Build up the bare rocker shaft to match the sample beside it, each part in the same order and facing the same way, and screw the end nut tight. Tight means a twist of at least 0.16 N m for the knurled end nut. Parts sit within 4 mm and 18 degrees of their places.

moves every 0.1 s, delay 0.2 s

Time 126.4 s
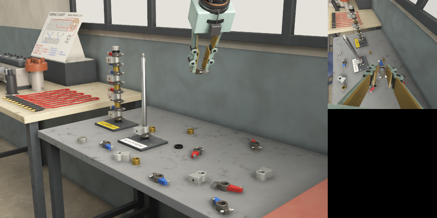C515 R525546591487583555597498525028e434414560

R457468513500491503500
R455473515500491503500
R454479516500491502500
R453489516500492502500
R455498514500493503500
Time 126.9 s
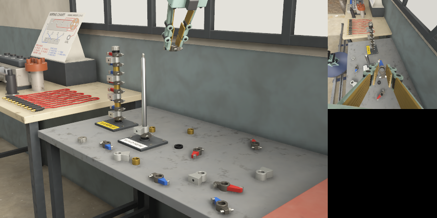C515 R502530598480583553592498539028e419395567

R464506512
R474510509
R483510505
R490507503
R496503501500499500500
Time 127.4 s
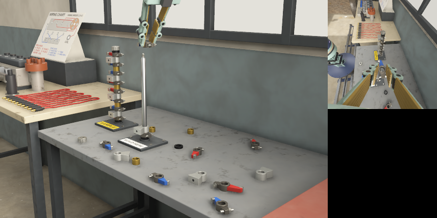C515 R484530604475582551589499545028e412388570

hold
hold
R500504499
R500508499
R500511499
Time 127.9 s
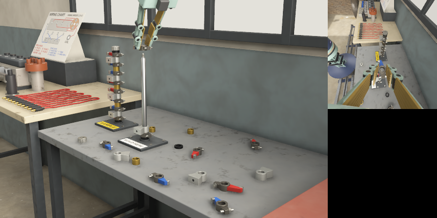C515 R481532605474582551589500546028e412388571

R500512500
R500513500
R500515500
R500519500
R500526500
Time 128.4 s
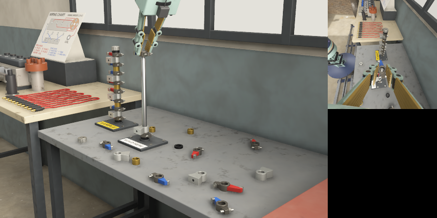C515 R481539605473582551589500546028e416392570

R500535500
R501542500
R501545500
R500545500
R500546500
